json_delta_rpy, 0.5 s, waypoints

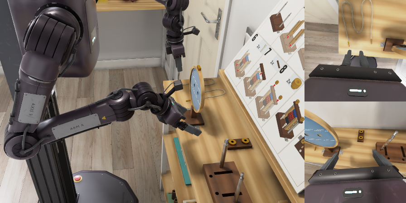R 443 -105 131, 73 23 -65, 31 -95 0, 110. L 431 256 125, 17 2 -99, 13 -99 0, 24. Base. Camera 313 -899 809, 0 80 -60, 100 0 1

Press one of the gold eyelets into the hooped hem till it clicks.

{"right": {"position": {"x": 50.0, "y": 0.2, "z": -20.0}, "rotation": {"roll": -1.2, "pitch": 8.7, "yaw": -5.7}, "grip": 0.52}, "left": {"position": {"x": 0.1, "y": -0.4, "z": 0.6}, "rotation": {"roll": -0.2, "pitch": -0.1, "yaw": -0.1}}, "base": {"forward": 0.3, "left": -0.2, "turn_left": 0.0}}
